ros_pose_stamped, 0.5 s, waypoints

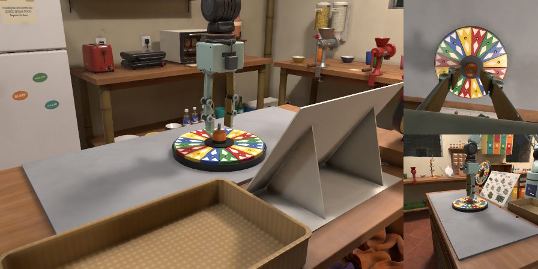R 779 -32 115, 0 0 -100, 0 -100 0, 62. Base. Camera 6 592 431, 76 -55 -34, -59 -81 -1
pose: {position: {x: 0.7794, y: -0.0322, z: 0.1151}, orientation: {x: 1.000, y: 0.001, z: 0.002, w: 0.002}}
gripper: {position: 0.0617}
base: {forward: 0.0000, left: 0.0000, turn_left: 0.000}

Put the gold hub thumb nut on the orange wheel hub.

pose: {position: {x: 0.7065, y: 0.0104, z: 0.1668}, orientation: {x: 1.000, y: 0.001, z: -0.013, w: 0.002}}
gripper: {position: 0.0457}
